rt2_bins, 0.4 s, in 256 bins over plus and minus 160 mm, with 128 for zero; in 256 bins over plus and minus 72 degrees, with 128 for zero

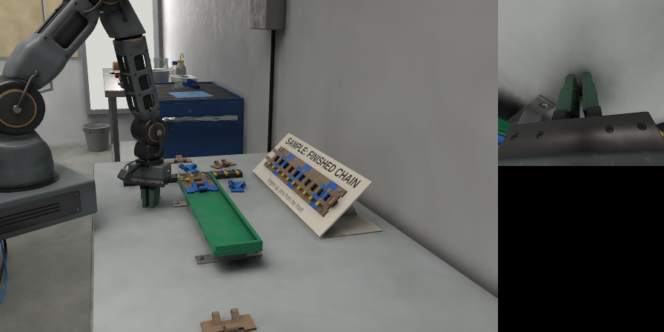R 348 -64 13, -4 -2 -100, -50 86 0, 8. Base. Camera -300 -1019 459, 70 65 -29, 69 -72 2

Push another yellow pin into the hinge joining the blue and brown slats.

0 128 128 146 128 128 126 255 128 128 128
